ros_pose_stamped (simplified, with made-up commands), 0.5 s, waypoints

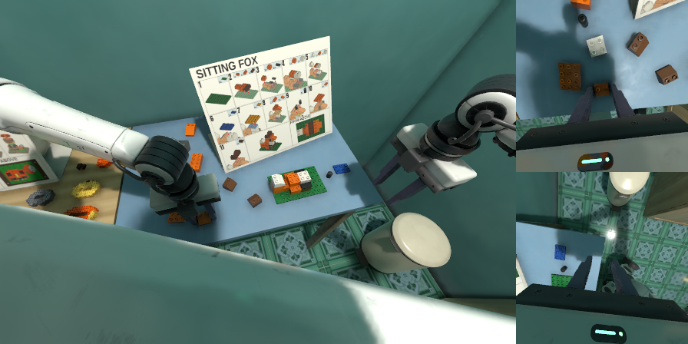R 420 -255 88, 0 0 -100, -89 -45 0, 47. L 280 196 18, 0 0 -100, 46 -89 0, 42. Head 12 57. Camera 138 15 513, 53 11 -84, 21 -98 0
right_pose: {position: {x: 0.4202, y: -0.2551, z: 0.0882}, orientation: {x: 0.851, y: -0.524, z: -0.001, w: 0.000}}
right_gripper: {position: 0.0473}
left_pose: {position: {x: 0.2798, y: 0.1957, z: 0.0176}, orientation: {x: -0.972, y: -0.235, z: -0.001, w: 0.001}}
left_gripper: {position: 0.0423}
head: {pan: 0.209, tilt: 0.995}

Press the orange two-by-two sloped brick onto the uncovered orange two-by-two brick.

left_pose: {position: {x: 0.2859, y: 0.1858, z: 0.0340}, orientation: {x: -0.980, y: -0.201, z: -0.001, w: 0.001}}
left_gripper: {position: 0.0004}
